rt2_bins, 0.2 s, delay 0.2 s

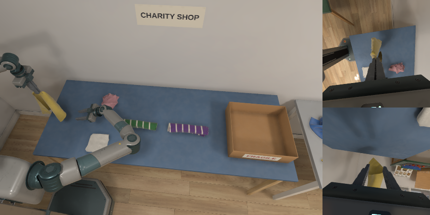R 569 -99 971, 0 91 -42, -100 0 -1, 51. L 563 62 1254, 1 0 -100, 100 1 1, 2. Base. Camera -92 -808 2245, 53 7 -85, 11 -99 -2

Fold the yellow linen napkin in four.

0 129 128 128 128 128 130 141 129 128 128 128 128 145 249 128 128 128
